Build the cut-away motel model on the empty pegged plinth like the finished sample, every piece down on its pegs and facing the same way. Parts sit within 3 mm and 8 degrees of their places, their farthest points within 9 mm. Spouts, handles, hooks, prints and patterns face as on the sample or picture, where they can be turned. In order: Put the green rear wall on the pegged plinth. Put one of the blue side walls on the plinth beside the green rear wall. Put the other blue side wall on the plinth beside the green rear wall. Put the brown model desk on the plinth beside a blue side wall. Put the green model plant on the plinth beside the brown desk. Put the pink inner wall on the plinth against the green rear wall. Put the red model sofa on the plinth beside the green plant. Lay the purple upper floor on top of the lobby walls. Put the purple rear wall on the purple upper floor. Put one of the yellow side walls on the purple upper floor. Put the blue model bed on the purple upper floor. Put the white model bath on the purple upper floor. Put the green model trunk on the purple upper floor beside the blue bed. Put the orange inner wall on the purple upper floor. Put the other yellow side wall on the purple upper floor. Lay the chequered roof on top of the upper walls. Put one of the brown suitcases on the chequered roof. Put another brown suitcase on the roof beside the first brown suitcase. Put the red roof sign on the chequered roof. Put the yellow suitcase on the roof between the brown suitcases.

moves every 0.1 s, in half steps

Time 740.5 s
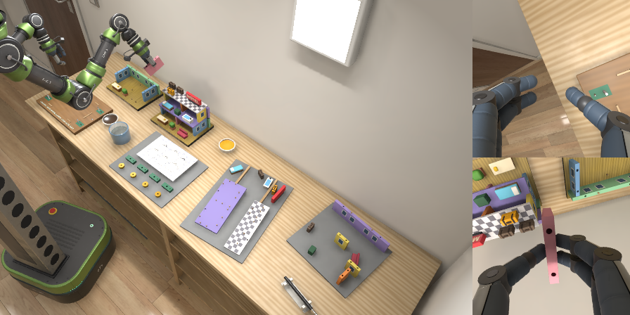C550 R397773627523591534434489575006t500488644i512511646m488511645e331763559 L265811685516591539531533411034t500526645i512475646m488475647e218765599

B519560541
B518555538
B515546533
B512536526
B508523517
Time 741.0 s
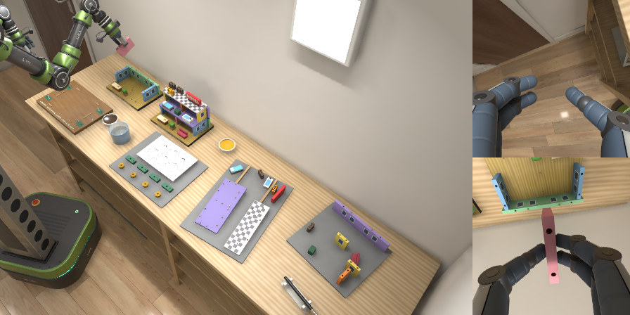C550 R360772661519591537426489566006t500488644i512511646m488511645e303764585 L222811702512590541542533416034t500526645i512475646m488475647e186765610

B504511507
hold
hold
hold
hold
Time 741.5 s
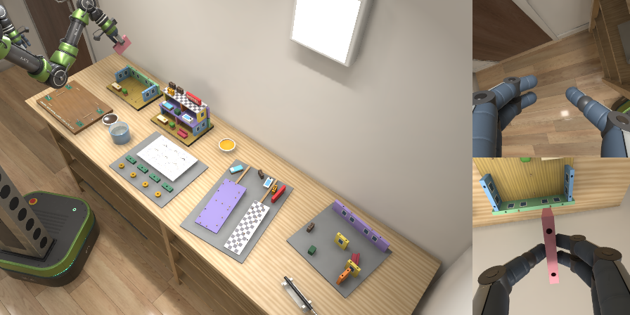C550 R358773663518591537425488565006t500488644i512511646m488511645e300764587 L219810703511590542543534416034t500526645i512475646m488475647e182765612

hold
hold
hold
hold
hold
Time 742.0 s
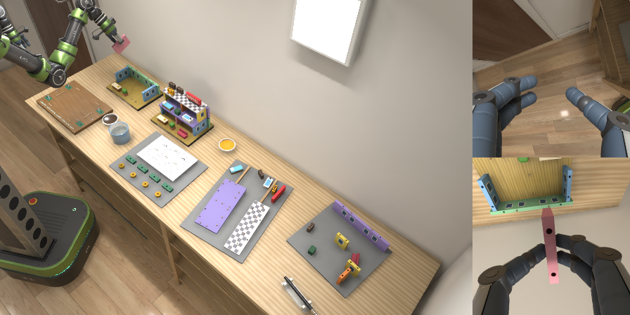C550 R356773664518591537425489565006t500488644i512511646m488511645e300764588 L218810704511590541543533416034t500526645i512475646m488475647e182765612

hold
hold
hold
R506506496496498504500
R518518492490498510500
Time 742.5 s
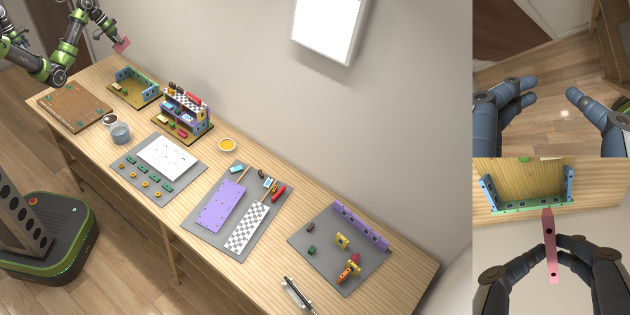C550 R357773664518591537425488565006t500488644i512511646m488511645e300763588 L218810703511590541543533416034t500526645i512475646m488475647e182765612

R524542488482498516500
R524566490474498520500
R518586494466498522500
R514594498464498522500
R508604498466500520500
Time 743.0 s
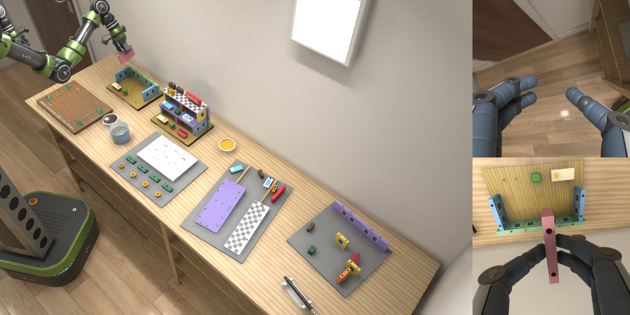C550 R361787662504598518425490566006t500488644i512511646m488511645e306759592 L218810703511590541543533416034t500526645i512475646m488475647e182765612

R504612498472500516500
R502622496480500510500
R502626498490500506500
R504620502
R506610506
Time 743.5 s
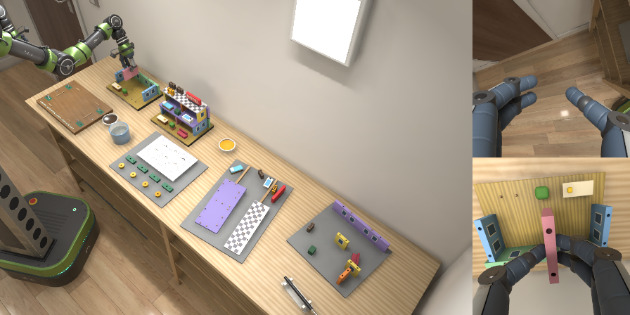C550 R363813662495600504426494567006t500488644i512511646m488511645e309755596 L218810703511590541543533416034t500526645i512475646m488475647e182765612

R506590508
R506566506
R502536504
R500516500
hold
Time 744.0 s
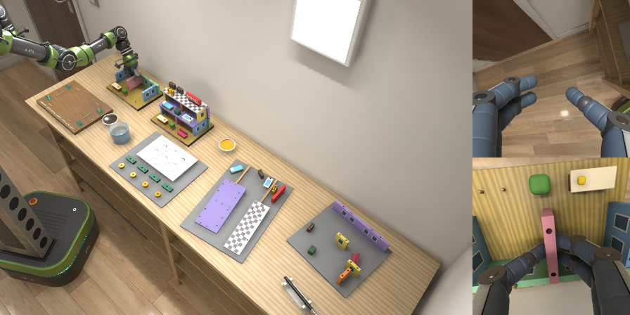C550 R364827664495600504426493567006t500488644i512511646m488511645e311752599 L218810703511590541543533416034t500526645i512475646m488475647e182765612

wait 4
R498496498
hold
hold
hold
R498500500498500500500
R500502500
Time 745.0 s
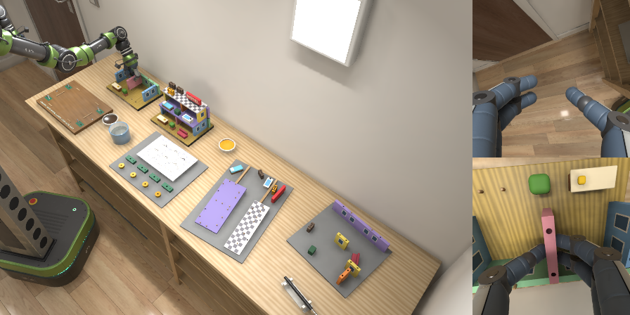C550 R364827664495600504426494567006t500488644i512511646m488511645e311752599 L218810703511590541543533416034t500526645i512475646m488475647e182765612

R500502502498500498500
R500504498
R498504498
R498508496
R498512496
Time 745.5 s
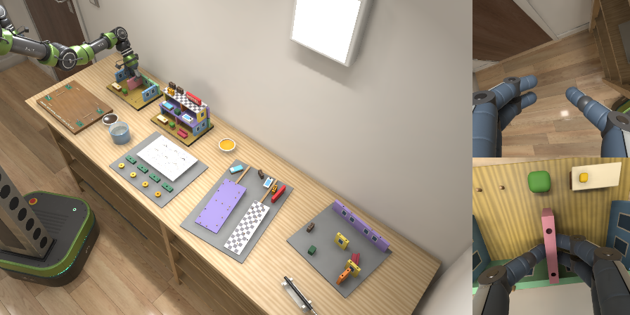C550 R364828664496600503426495567006t500488644i512511646m488511645e311751601 L218810703511590541543533416034t500526645i512475646m488475647e182765612

R496514496
R496514496
R496512496
R496510494
Rt500522490i500478489
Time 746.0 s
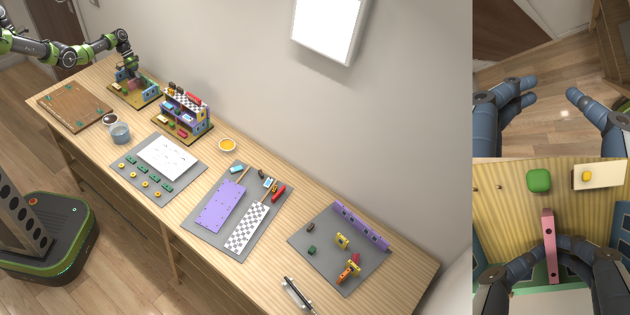C550 R364831664496600504426495567006t500488644i512511645m488511645e312750602 L218810703511590541543533416034t500526645i512475646m488475647e182765612

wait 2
R496504496t500511495i500488495m500488495
R496502496t500500499i500499500m500499500
R498500498t500499500i500501500m500501500
R498498498t500498500i500503500m500503500
Rt500497500i500504500m500504500
R498492496t500492500i500509500m500509500
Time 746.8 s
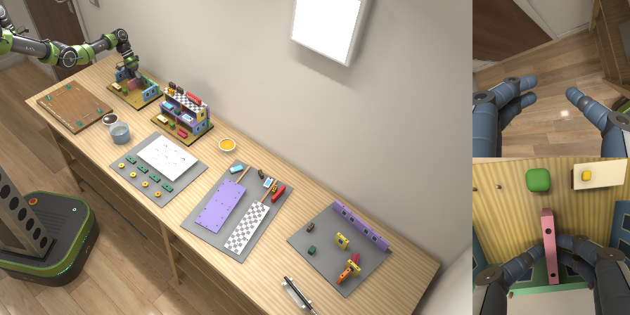C550 R364831664496600503426495567014t500484644i512514646m488514646e312750602 L218810703511590541543533416034t500526645i512475646m488475647e182765612

R498478494t500483501i500517501m500517501
R502462488500498498500i500516501m500516501
R514444470500496498500
R524436446498494498500t500496500
R534440422498492498500t500498500
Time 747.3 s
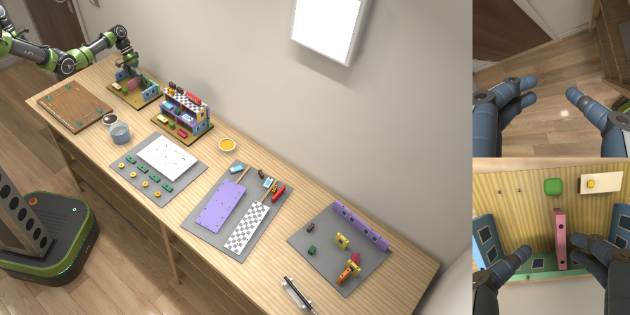C550 R367822659497600503424496565046t500468645i512531647m488531647e310755596 L218810703511590541543533416034t500526645i512475646m488475647e182765612

R542452404498490498500
R546468394498488498500
R548480388496488496500
R544488392496488496500
R538494400496490496500
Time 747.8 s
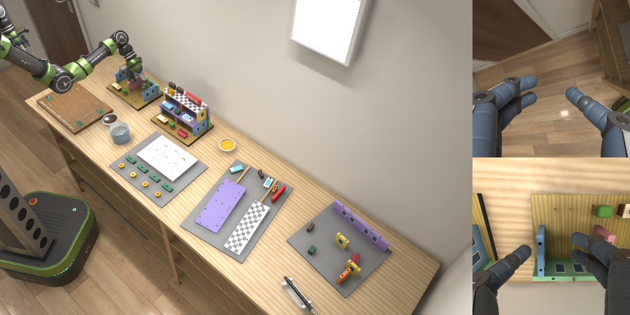C550 R377816637499600501419498559047t500467645i512531647m488531647e308764581 L218810703511590541543533416034t500526645i512475646m488475647e182765612

R530496420498492498500
R522498440498494498500
R512498464
hold
R500498494
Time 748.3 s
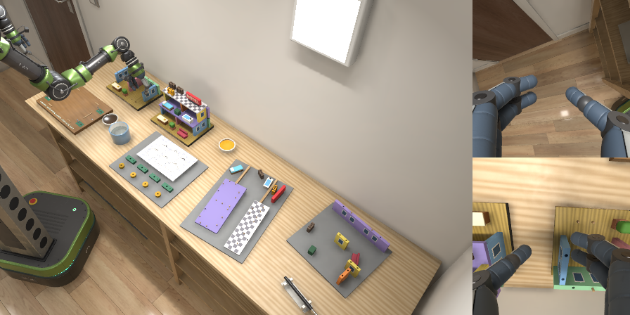C550 R381816627500600500417500556047t500467645i512531647m488531647e307768574 L218810703511590541543533416034t500526645i512475646m488475647e182765612

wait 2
B500499500
B498497500
B496493500
B494489500
B492485500
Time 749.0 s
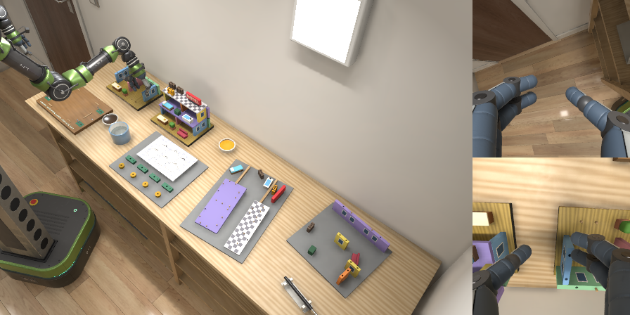C550 R382816626500600500417500556047t500467645i512531647m488531647e309768572 L220811702511590541543533416034t500526645i512475646m488475647e184765610

B489482500
B487478500
B485474500
B483471500
B481468500
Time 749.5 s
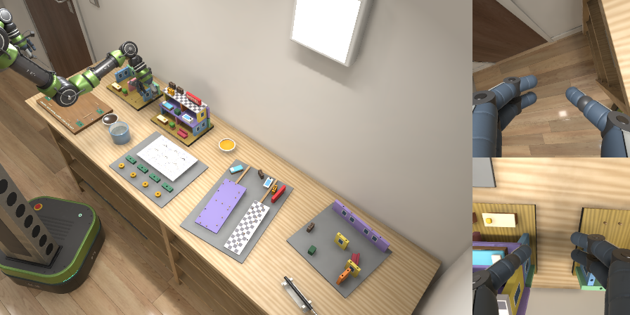C550 R393816616500600500417500556047t500467645i512531647m488531647e319768563 L230810692511590541543533416034t500526645i512475646m488475647e194765601

B480464500
B478461500
B476458500
B474455500
B472451500
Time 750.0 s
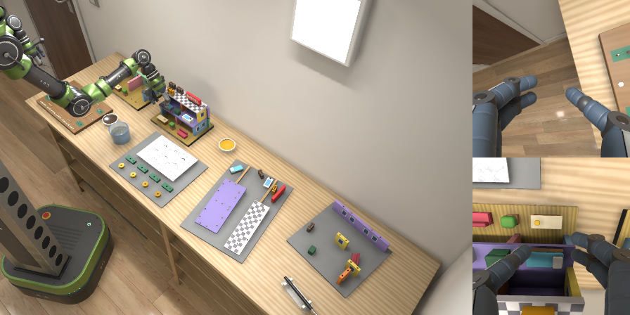C550 R410816601500600500417500556047t500467645i512531647m488531647e336768547 L247810677511590541543533416034t500526645i512475646m488475647e212765585

B471449500
B469447499
B468445499
B467442500
B466440501
